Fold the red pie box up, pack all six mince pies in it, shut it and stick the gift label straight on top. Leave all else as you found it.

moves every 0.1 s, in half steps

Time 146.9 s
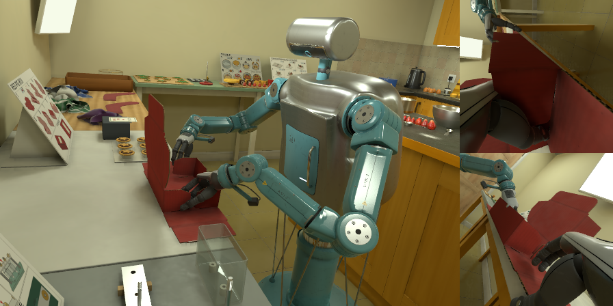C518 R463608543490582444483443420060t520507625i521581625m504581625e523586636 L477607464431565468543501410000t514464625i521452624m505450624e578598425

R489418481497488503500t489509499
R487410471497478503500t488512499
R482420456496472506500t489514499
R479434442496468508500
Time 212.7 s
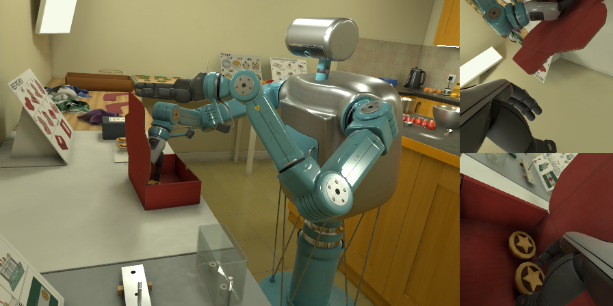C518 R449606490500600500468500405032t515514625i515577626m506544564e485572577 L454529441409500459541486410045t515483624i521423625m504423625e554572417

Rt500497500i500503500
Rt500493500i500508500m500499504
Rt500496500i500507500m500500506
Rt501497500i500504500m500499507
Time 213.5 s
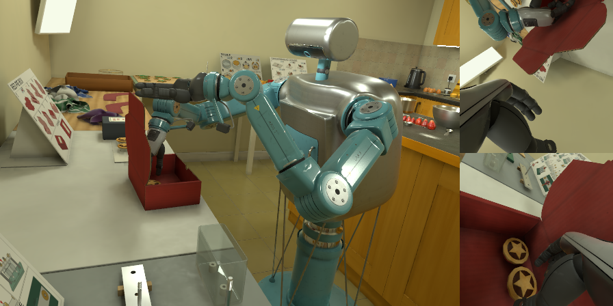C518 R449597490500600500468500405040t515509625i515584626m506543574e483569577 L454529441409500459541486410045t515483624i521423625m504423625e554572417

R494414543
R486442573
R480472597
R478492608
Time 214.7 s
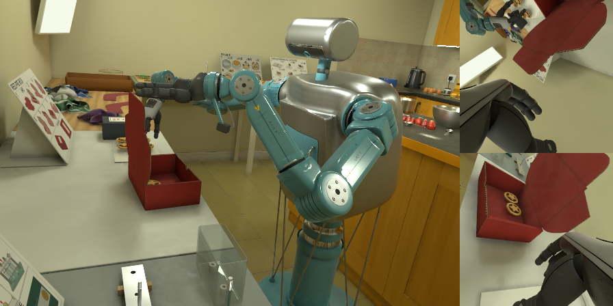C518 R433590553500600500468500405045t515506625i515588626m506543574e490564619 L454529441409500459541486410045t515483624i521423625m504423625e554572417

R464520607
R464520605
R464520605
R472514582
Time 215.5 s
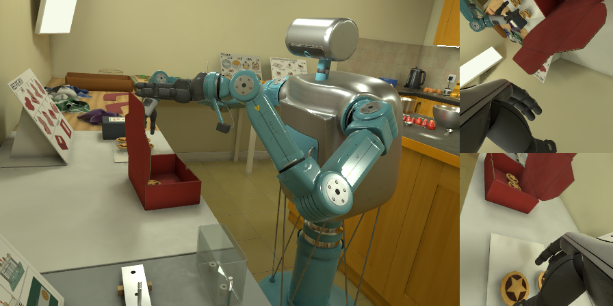C518 R425594578500600500468500405046t515505625i515588626m506543574e494562626 L454529441409500459541486410045t515483624i521423625m504423625e554572417

hold
hold
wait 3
R503528501
R503554503
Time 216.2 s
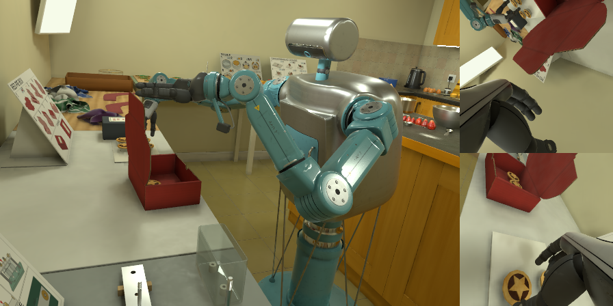C518 R425598578500600500468500405046t515505625i515588626m506543574e494563626 L454529441409499459541486410045t515483624i521423625m504423625e554572417

R501556504
R501540502
R500522500
hold
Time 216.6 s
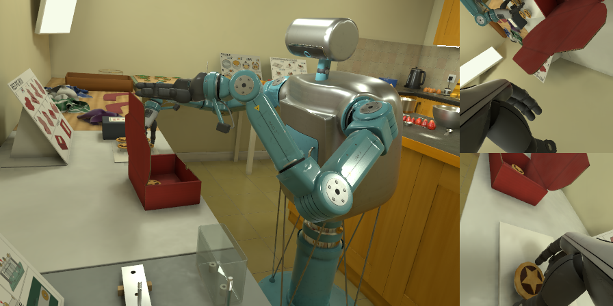C518 R425605578500600500468500405046t515505625i515588626m506543574e496566626 L454529441409500459541486410045t515483624i521423625m504423625e554572417

hold
Rt500502500i500499500
Rt500507500i500493500
Rt500511500i500490500
Rt500511500i500490500
Rt499510500i500489500
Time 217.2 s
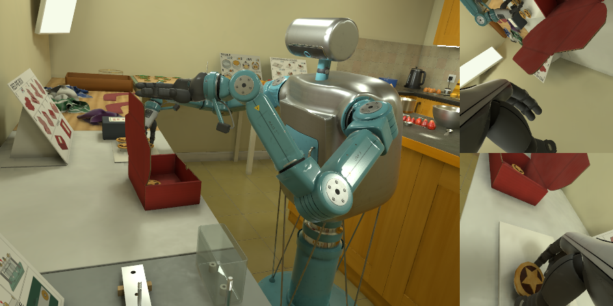C518 R425605578500600500468500405034t515513625i515581626m506543574e496566626 L454529441409500459541486410045t515483624i521423625m504423625e554572417

Rt500499500i501498500
Rt500503499i501495499m500500498
Rt501504499i501495499m500500497
R501494497t501507499i500493499
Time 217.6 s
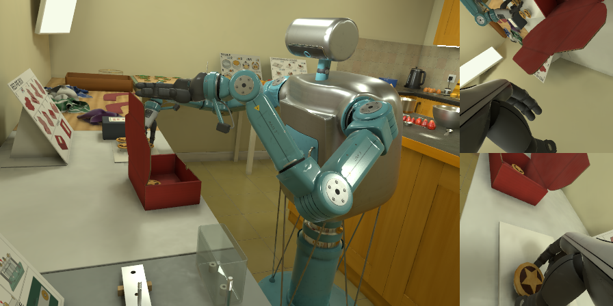C518 R425605578500600500468500405033t515513624i515578625m506543573e496566626 L454529441409500459541486410045t515483624i521423625m504423625e554572417

R507462489t501508499m500500497e498482505
R512428474i500493499m500500497e494472506
R525432446m500500497
R539456420m500500497
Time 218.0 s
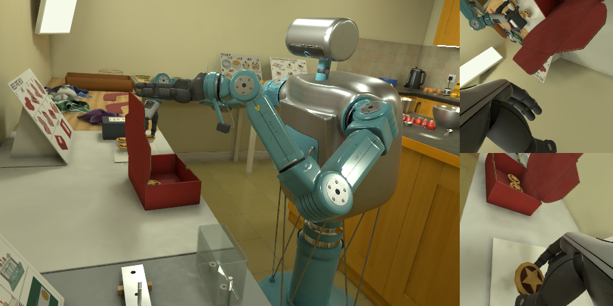C518 R428594573500600500468500405031t516514624i515577625m506543569e494562627 L454529441409500459541486410045t515483624i521423625m504423625e554572417

R545468407
R547472406t500506500m500500497
R544474405
R542474404
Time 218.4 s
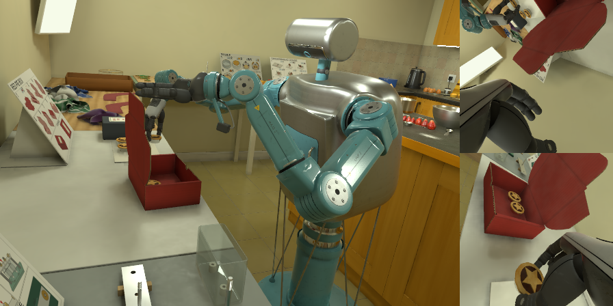C518 R438588553500600501468500405030t516515624i515577625m507544566e492563622 L454529441409499459541486410045t515483624i521423625m504423625e554572417

R537476402t500507500i501493500m500501498
R529482398
R517490394
R508496393
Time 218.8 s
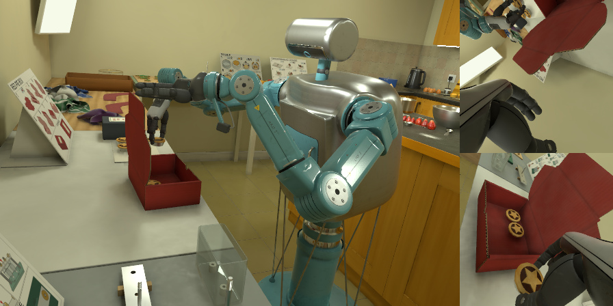C518 R444584531500600500468500405030t515516625i515576626m507544564e486564609 L454529441409500459541486410045t515483624i521423625m504423625e554572417

R503498392
R502502395e481492418
R499522404
R493546422
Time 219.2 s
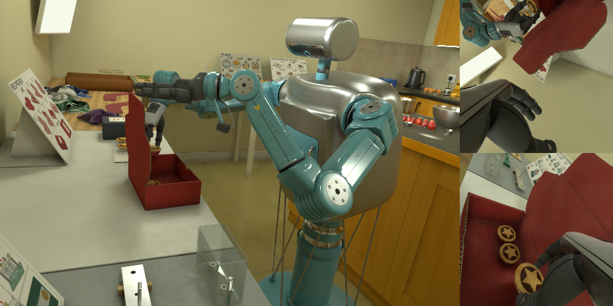C518 R444586509500600501468501405029t515516625i515576626m507545564e481563591 L454529441409499459541486410045t515483624i521423625m504423625e554571417

R488572455
R486588486
R490582502
R497564503
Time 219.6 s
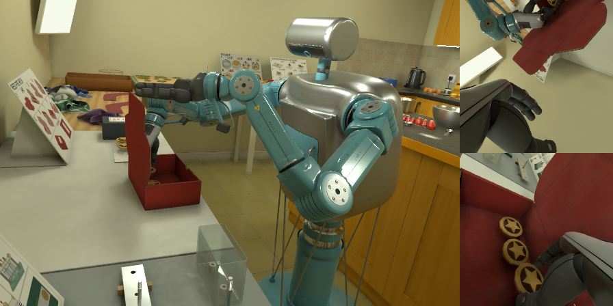C518 R442602503500600500468500405029t515516625i515575626m507545564e483570586 L454529441409500459541486410045t515483624i521423625m504423625e554572417

R501536502
hold
R500502500
hold
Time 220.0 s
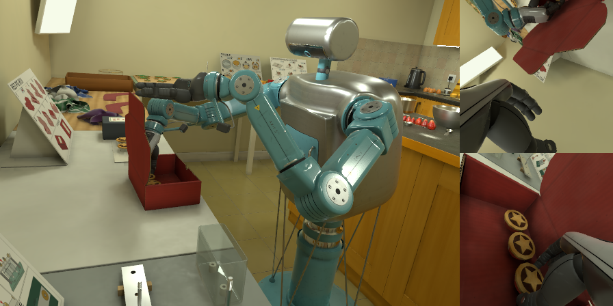C518 R442606504500600500468500405029t515516625i515575626m507545564e484572587 L454529441409499459541486410045t515483624i521423625m504423625e554571417

hold
Rt501503500i500497500
Rt499500500i500501500
Rt500499500
Rt500498500i500502500
Rt500497500i500502500
Rt500497500i500503500
Rt500494500i500507500m500499504
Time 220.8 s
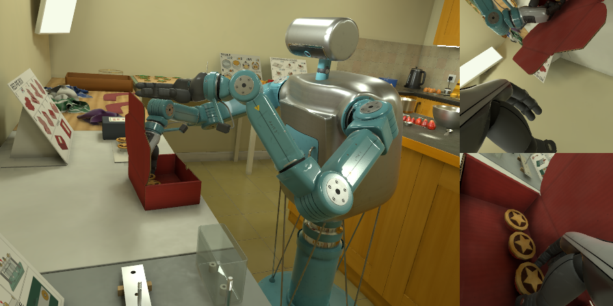C518 R442606504500600500468500405033t515513625i515578626m507545564e484572587 L454529441409500459541486410045t515483624i521423625m504423625e554572417

Rt500496500m500500506
Rm500500506
Rm500500506
R500474500m500499505
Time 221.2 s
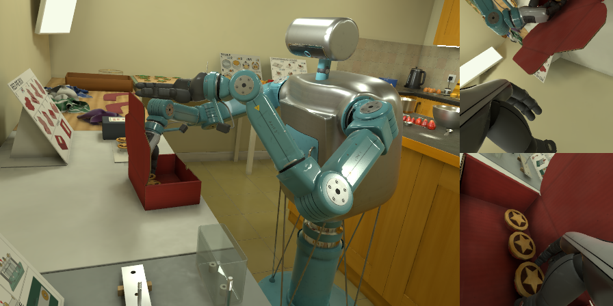C518 R442606504500600500468500405040t515509625i515584626m507544571e484572587 L454529441409499459541486410045t515483624i521423625m504423625e554572417

R504430499
R504406516
R501414544
R494442577
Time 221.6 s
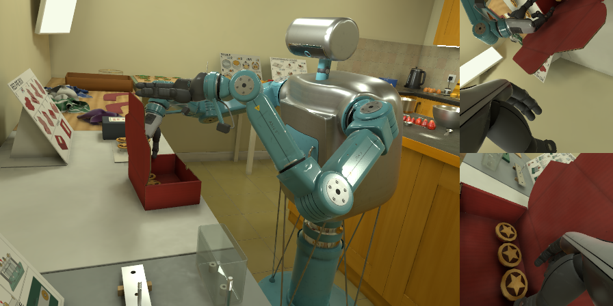C518 R443590508500600500468500405040t515509625i515584626m506543574e482566589 L454529441409499459541486410045t515483624i521423625m504423625e554572417

R489472598
R485494610t500496500i500504500e514492586
R479502612
R464506607500504500500
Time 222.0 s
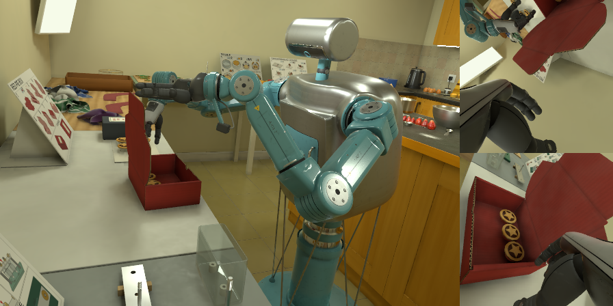C518 R439587530500600500468500405044t515507625i515587626m506543574e485564606 L454529441409500459541486410045t515483624i521423625m504423625e554572417

R446508598500512500500
R433514590502516499500
R426516584502518499500
R424516583500518500500
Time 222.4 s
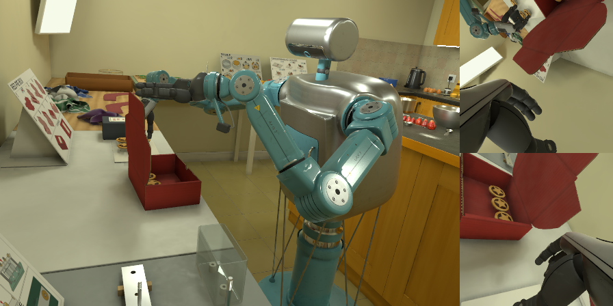C518 R428589547500600500460500408046t515505625i515588626m506543574e487563614 L454529441409499459541486410045t515483624i521423625m504423625e554572417

R422518584500518500500
R421518582500518500500
R421516580501518502500
R438512563503514501500
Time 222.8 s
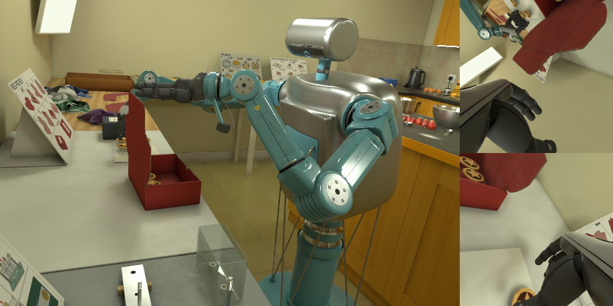C518 R409593567501600499447500415046t515505625i515588626m506543574e485560611 L454529441409500459541486410045t515483624i521423625m504423625e554572417

R470508530
R492502507
hold
hold
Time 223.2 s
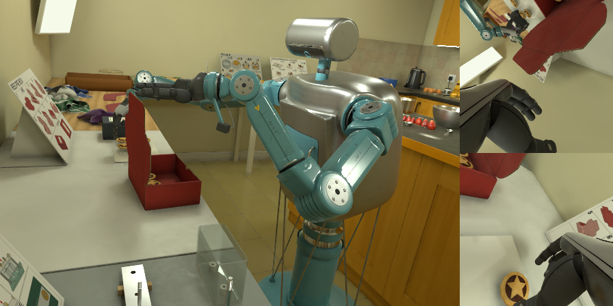C518 R405594571500600500445500417046t515505625i515588626m506543574e484558609 L454529441409499459541486410045t515483624i521423625m504423625e554572417

R503528501
R503554503
R503556503
R501542502
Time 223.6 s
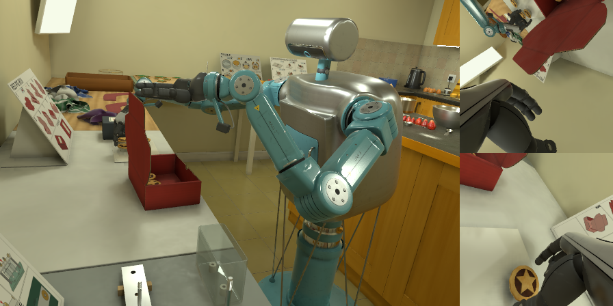C518 R406602571500600500445501417046t515505625i515588626m506543574e485562609 L454529441409500459541486410045t515483624i521423625m504423625e554572417

R500522500
hold
R500500500
Rt500501500i500499500
Rt500506500i500493500
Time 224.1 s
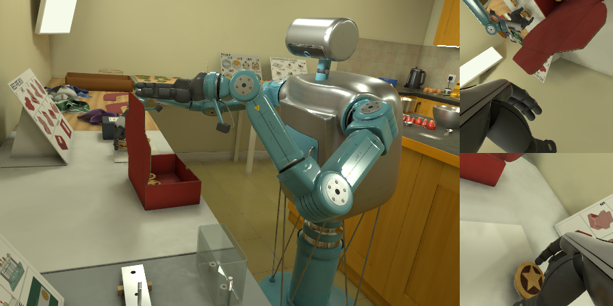C518 R406605571500600500445500417045t515505625i515588626m506543574e485563609 L454529441409499459541486410045t515483624i521423625m504423625e554572417

Rt500510500i500489500
Rt500510500i500489500
Rt500509500i500489500
Rt500499500i500498500
Rt500503499i500495499m500500498
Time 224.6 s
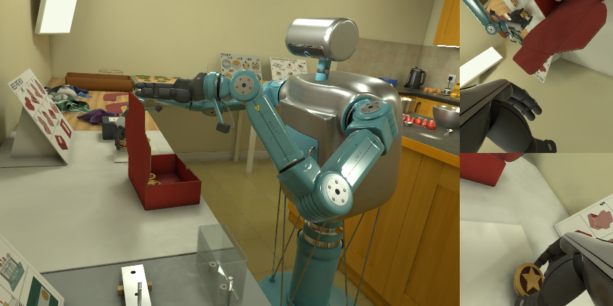C518 R406605571500600500445500417034t515512625i515579626m506543574e485563609 L454529441409500459541486410045t515483624i521423625m504423625e554572417

Rt500504499i501495499m500500497
R501494497t500508499i501493499m500500497
R510460488500498500500m500500497
R523428475500496500500t500508499i500493499m500500497e503478520
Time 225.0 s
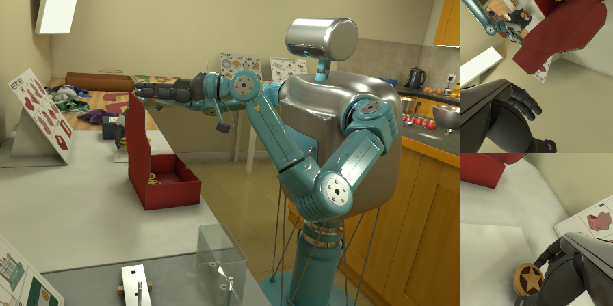C518 R407602570500600500445500416033t515513624i515577625m507543571e485562610 L454529441409500459541486410045t515483624i521423625m504423625e554572417

R544432452500490500500m500500497e509486524
R565456432500484500500m500500497e510502522
R573472420500482500500e509510514
R575474420499482498500m500500497
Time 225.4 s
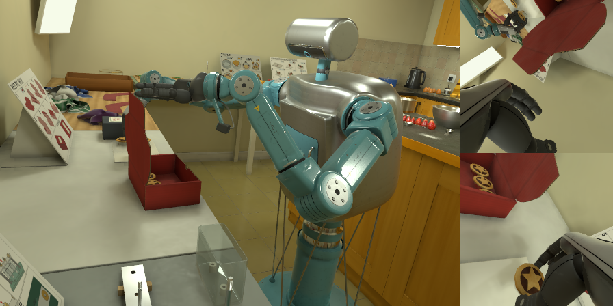C518 R419591558499600501453500412031t515514624i515577625m507543567e487561614 L454529441409500459541486410045t515483624i521423625m504423625e554572417

R575474420499482498500
R574476418499482498500
R570480413497484499500m500501499
R567482410497486499500
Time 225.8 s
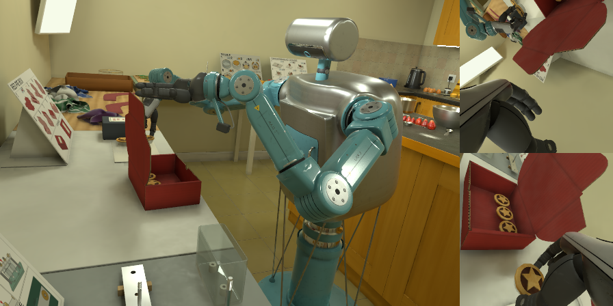C518 R434586540499600500464500407030t515515624i515576625m507543565e486563612 L454529441409500459541486410045t515483624i521423625m504423625e554572417

R562490407t500507500i501493500
R557494405
R554498402
R553498400
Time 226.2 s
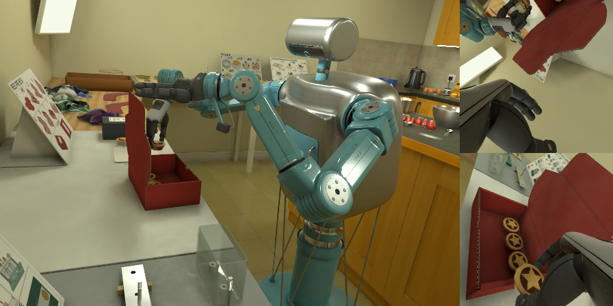C518 R447584520500600500467500405030t515515624i515576626m507544565e483565601 L454529441409500459541486410045t515483624i521423625m504423625e554572417

R554500402e487498435
R554500402
R554498402
R554502402
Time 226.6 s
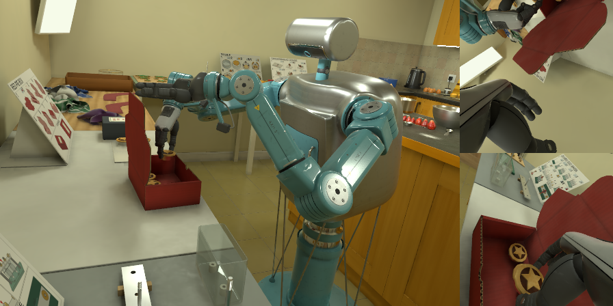C518 R459584499500600500467500405029t515516624i515575626m507544565e481565586 L454529441409499459541486410045t515483624i521423625m504423625e554572417

R553518411
R549540423
R536570453
R522588484
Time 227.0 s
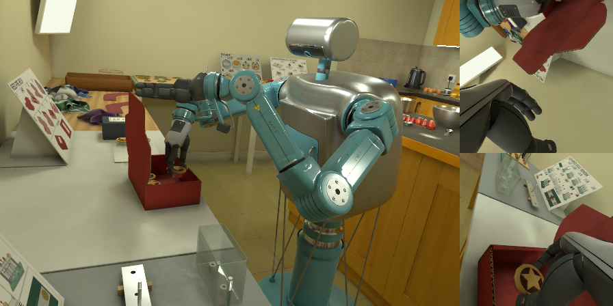C518 R468592483500600500467500405029t515516624i515575626m507544565e484569574 L454529441409500459541486410045t515483624i521423625m504423625e554572417

R511584500
R503566501
R500538500
hold
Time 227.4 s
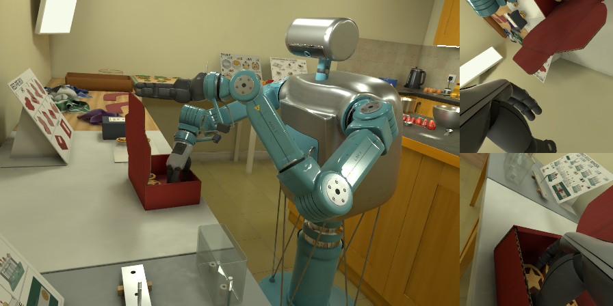C518 R470606483500600500468500405029t515516624i515575626m507544565e487576576 L454529441409500459541486410045t515483624i521423625m504423625e554572417

hold
hold
Rt500504499i500495499
Rt500501500i500499500
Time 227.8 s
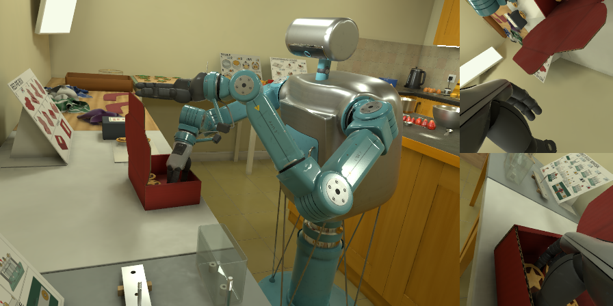C518 R470606483500600500468500405029t515516624i515574625m507544565e487576576 L454529441409499459541486410045t515483624i521423625m504423625e554572417

Rt500499500i500501500
Rt500499500i500502500
Rt500498500i500502500
Rt500497500i500503500
